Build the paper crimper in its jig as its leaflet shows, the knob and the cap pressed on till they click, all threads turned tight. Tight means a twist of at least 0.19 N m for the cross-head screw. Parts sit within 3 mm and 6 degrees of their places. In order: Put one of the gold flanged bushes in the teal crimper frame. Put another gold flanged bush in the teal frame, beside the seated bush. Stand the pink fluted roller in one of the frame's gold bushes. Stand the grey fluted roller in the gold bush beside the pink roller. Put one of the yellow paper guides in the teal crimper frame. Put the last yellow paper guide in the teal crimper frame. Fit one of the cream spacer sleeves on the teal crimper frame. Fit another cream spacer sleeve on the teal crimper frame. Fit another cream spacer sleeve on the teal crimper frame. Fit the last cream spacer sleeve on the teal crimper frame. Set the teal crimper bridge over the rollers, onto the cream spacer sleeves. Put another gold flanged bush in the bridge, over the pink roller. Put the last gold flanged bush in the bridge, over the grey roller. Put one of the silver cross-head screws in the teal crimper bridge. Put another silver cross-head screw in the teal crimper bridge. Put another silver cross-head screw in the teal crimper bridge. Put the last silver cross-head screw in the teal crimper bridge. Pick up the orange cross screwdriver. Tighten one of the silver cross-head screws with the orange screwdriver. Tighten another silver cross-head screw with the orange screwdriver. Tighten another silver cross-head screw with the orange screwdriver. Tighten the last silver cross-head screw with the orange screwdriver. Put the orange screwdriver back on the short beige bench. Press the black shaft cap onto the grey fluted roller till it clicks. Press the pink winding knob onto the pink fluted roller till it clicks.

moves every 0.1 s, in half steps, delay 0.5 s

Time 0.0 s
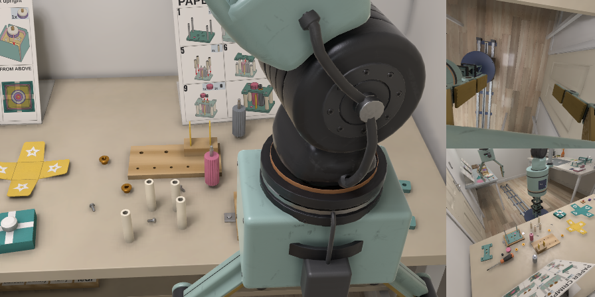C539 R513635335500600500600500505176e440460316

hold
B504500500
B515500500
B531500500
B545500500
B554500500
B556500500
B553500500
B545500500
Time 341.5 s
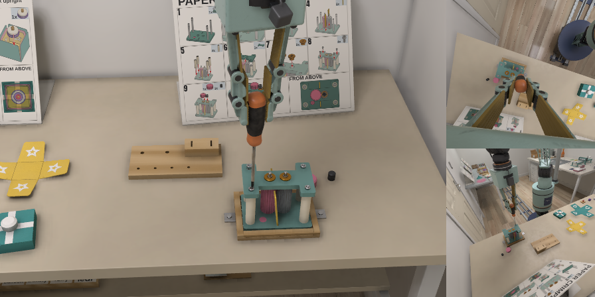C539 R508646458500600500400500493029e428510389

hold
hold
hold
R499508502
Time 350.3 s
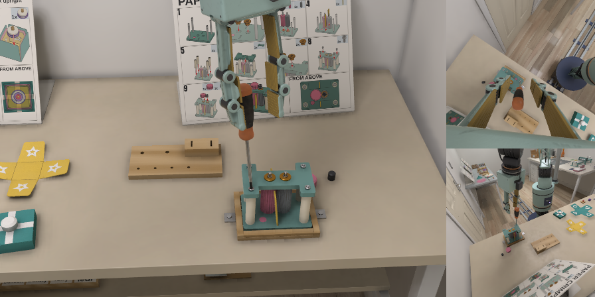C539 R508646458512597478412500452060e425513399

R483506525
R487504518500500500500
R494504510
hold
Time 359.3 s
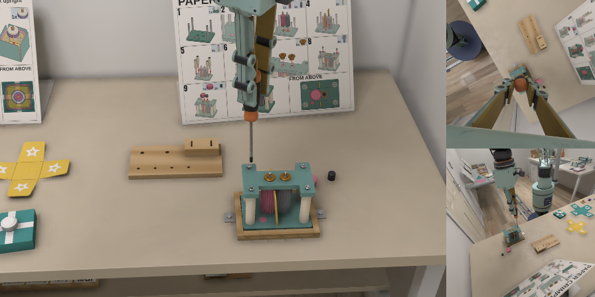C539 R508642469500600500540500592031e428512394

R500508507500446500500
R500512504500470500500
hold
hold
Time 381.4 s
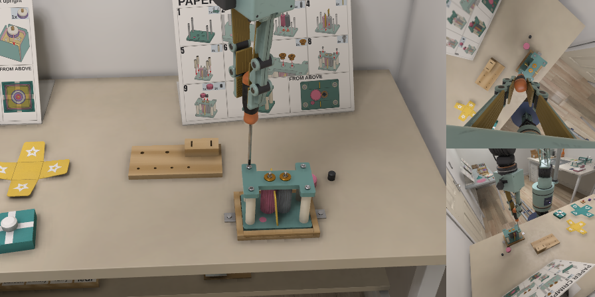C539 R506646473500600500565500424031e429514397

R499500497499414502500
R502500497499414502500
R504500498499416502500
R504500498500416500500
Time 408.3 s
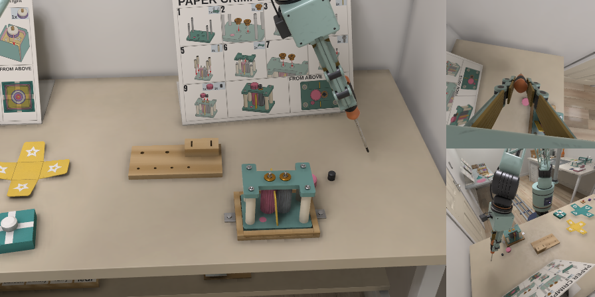C539 R555670504549587503508499400032e445540424

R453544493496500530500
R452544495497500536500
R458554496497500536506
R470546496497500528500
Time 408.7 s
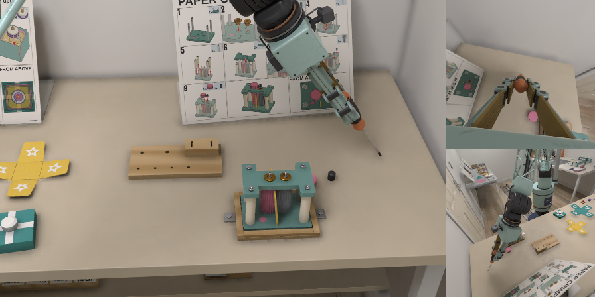C539 R556684508557582506512500401032e445545429

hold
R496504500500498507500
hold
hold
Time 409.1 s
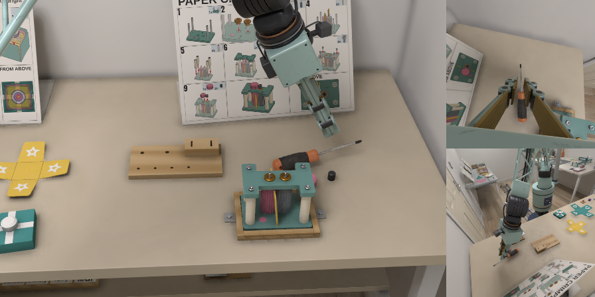C539 R546693507540592504511499401019e449549430

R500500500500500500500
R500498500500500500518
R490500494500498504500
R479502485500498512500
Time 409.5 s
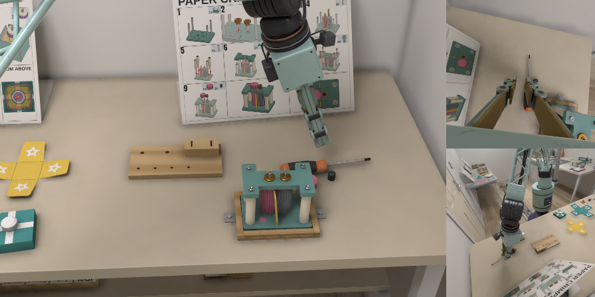C539 R545696507533594504512500401025e451551430

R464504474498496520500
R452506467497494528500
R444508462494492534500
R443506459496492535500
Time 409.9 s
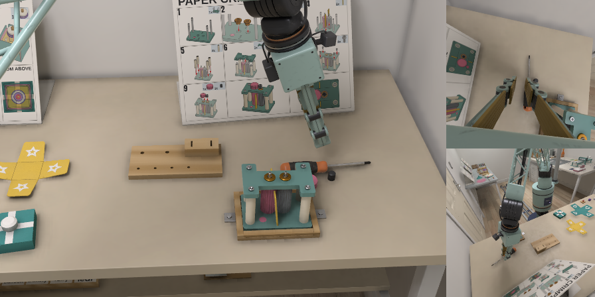C539 R544696506532595504513500401039e451551430

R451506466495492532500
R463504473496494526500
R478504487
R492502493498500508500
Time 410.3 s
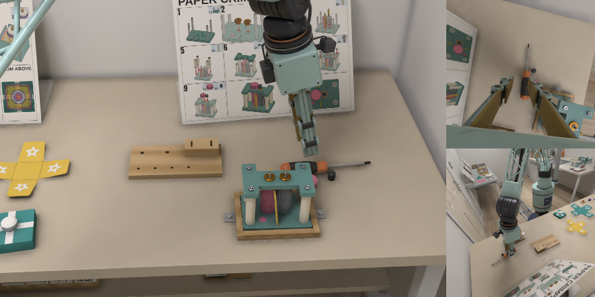C539 R535697500517599503516500401043e453549427

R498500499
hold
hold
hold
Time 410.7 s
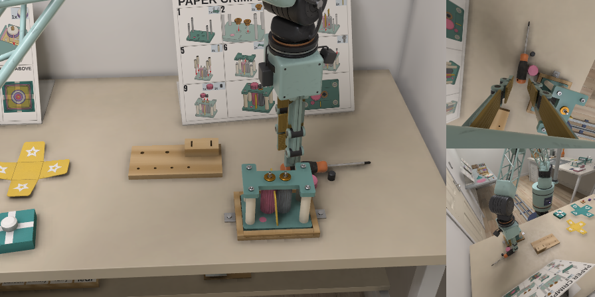C539 R527698495502600501521501402043e455549424

R500520500
R500538500
R500550500
R498542499
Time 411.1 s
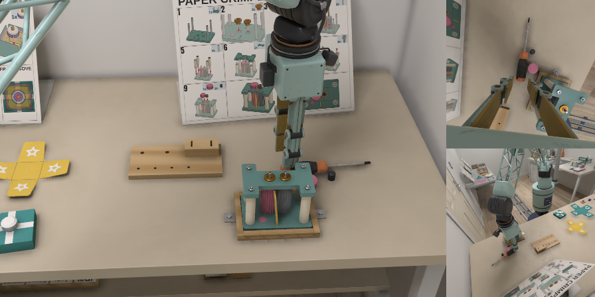C539 R527698494500600500520500402043e456550424

R500534500
R500528500
R500516500
R500506500
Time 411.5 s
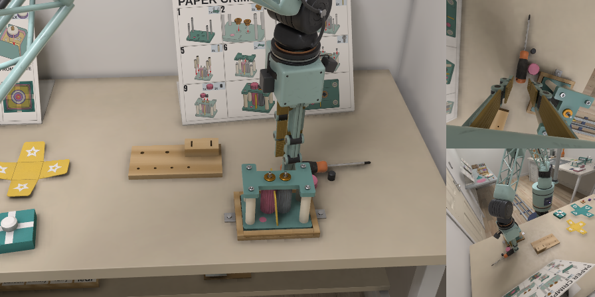C539 R527704494500600500520500402043e458553426

hold
R500500500500500500482
hold
hold
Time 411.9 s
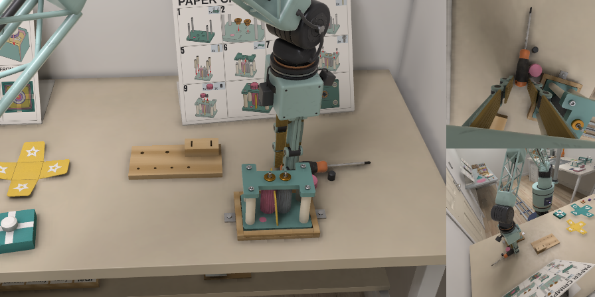C539 R527710494500600500520500402043e459556427

hold
hold
hold
R500500500500500500495
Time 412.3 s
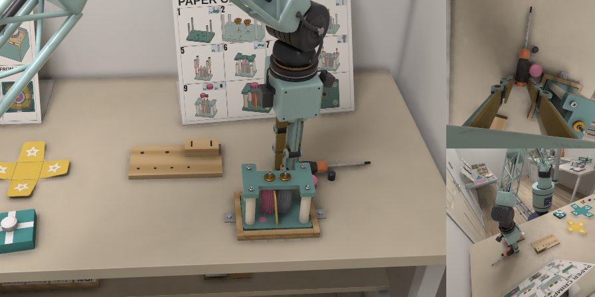C539 R527710494500600500520500402040e459556427

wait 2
R500500507
R501498514
R503498523
R507500527
R513500529500504500500
R518500525500506500500
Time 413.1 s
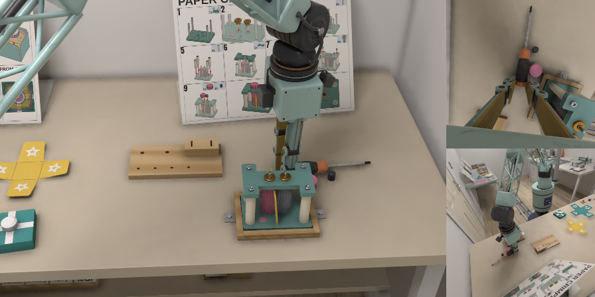C539 R527710494500600500520500402029e459556428

R524502522503508499500
R526502515503510499500
R524502510503508499500
R519500507501506498514
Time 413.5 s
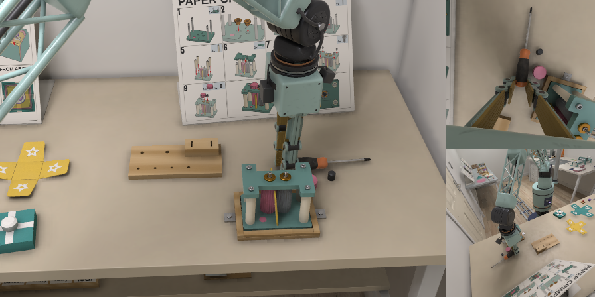C539 R528710499500600499520499402029e460560431

hold
hold
R500500500
hold
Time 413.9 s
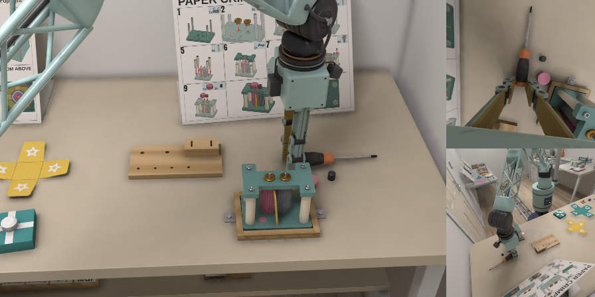C539 R533710503499600500514500401029e462564432

hold
R500480500
R503458499500500500486
R514432492
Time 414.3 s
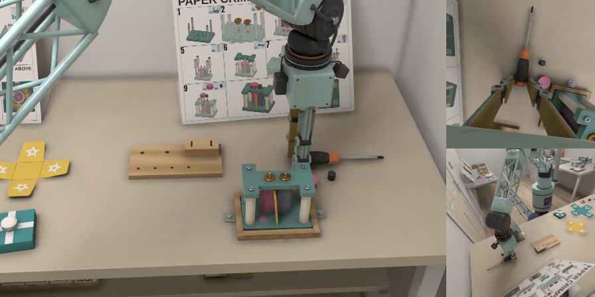C539 R534710504500600500512500401043e463565432

R530428481500498500500
R561448460499494502500
R583480447499490502500
R577512453499492502500
R546522469500496500500
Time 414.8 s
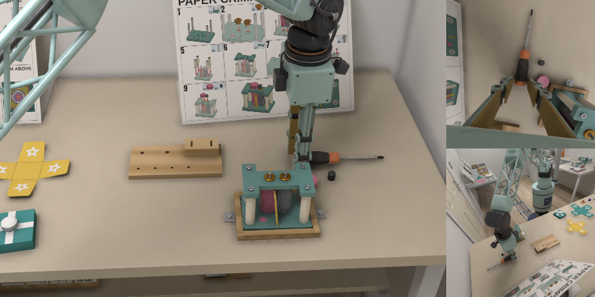C539 R535704504500600500512500401041e461561430

R521520489
hold
hold
hold
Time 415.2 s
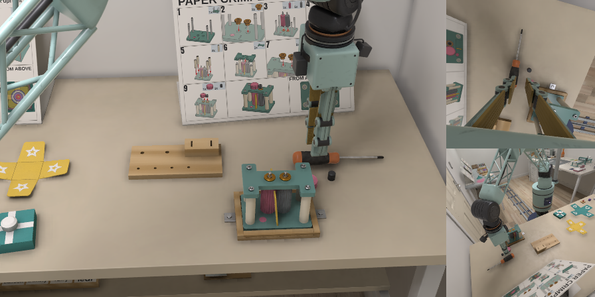C539 R548696495500600500517500401029e468563424

R500528500500498500500
R502554501
R502566501
R500552500
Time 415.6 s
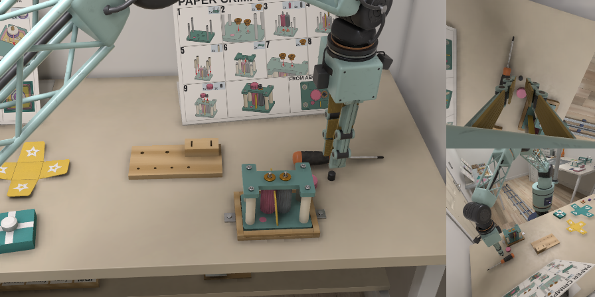C539 R552698493500600500518500402029e470564424

R500526500
hold
hold
R500498500501500498479
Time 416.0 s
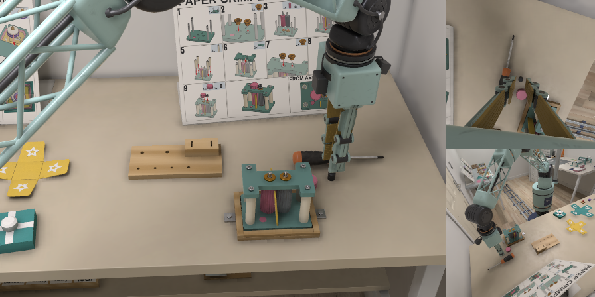C539 R552706493499600500518500402029e472569425

hold
hold
hold
hold
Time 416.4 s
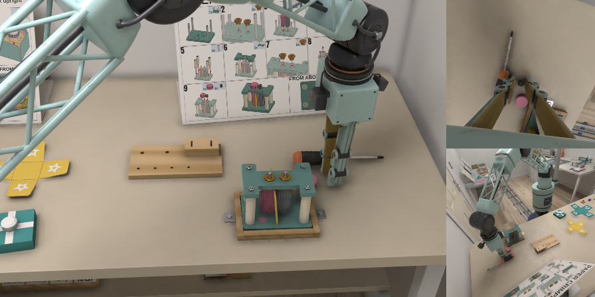C539 R552711493500600500518500402029e473570426

hold
R500482500
R498462499
R497434498
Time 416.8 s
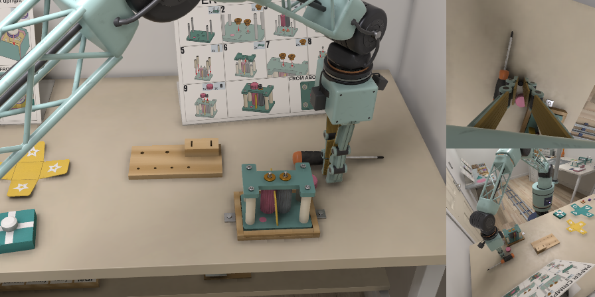C539 R552711493500600500518500402015e473570426

R494418494
R482406483
R471404471499502502500
R456410457
R444418446
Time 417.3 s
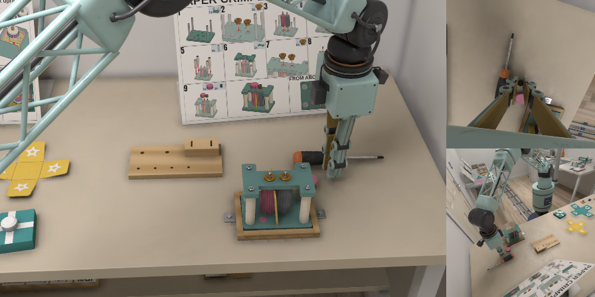C539 R552704493501600501518501402015e471566424

R433442432496502502500
R423464422
R418480418497502505500
R422488423497502505500
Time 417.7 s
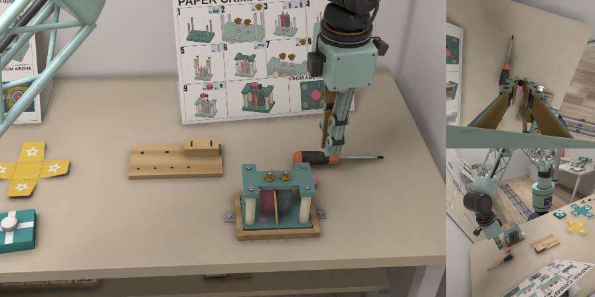C539 R546685487501600501518501402015e463550417

R447510448
R474528473
R493528491
hold
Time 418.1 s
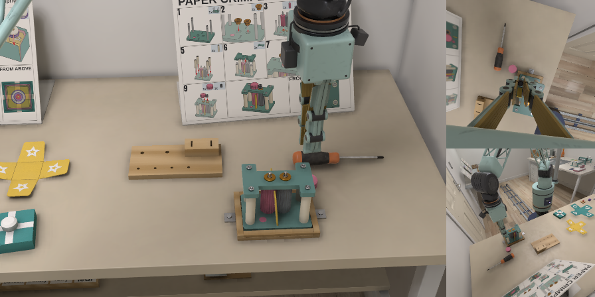C539 R531676473502600502517501401015e451532406

hold
hold
hold
hold
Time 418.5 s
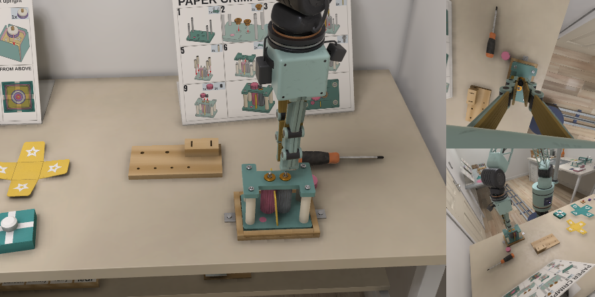C539 R524679465500600500516500401015e448528403

R500510500
R500518500
R502522501
R501518498
hold
R500504500
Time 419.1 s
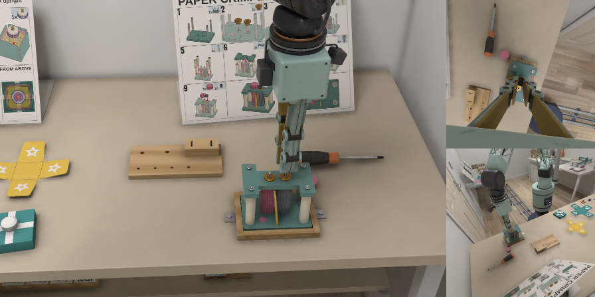C539 R524679465500600500516500401015e449529403

hold
hold
hold
hold
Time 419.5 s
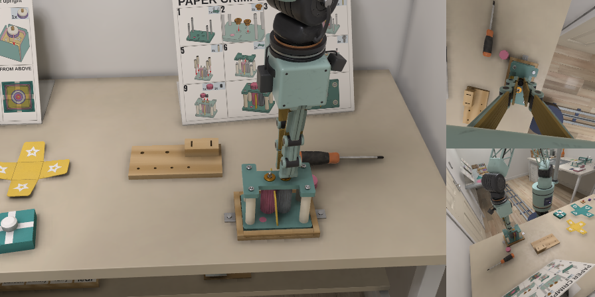C539 R524683465500600500516500401015e450530404

R500506500
R500512500
R500516500
R500520500
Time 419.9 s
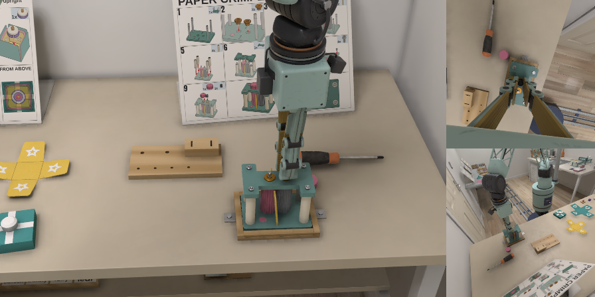C539 R524683465500600500516500401015e450530404

R500520500
hold
R498514499
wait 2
R500508500
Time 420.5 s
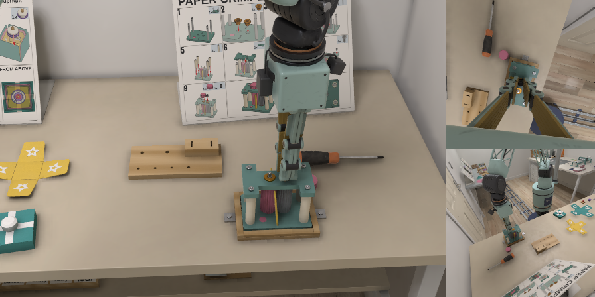C539 R524684465500600500516500401015e450531405

R500502500
R498498499
R498494499
R500492500
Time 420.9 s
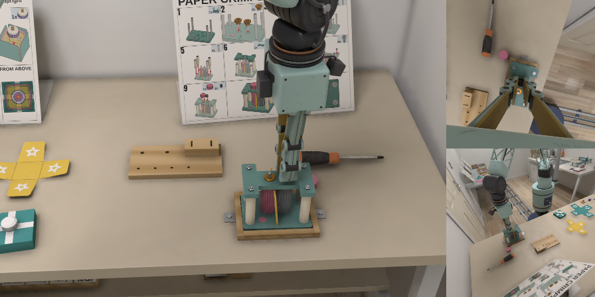C539 R524685465500600500516500401014e450531405

hold
hold
hold
R500498500
R500500500500500500510
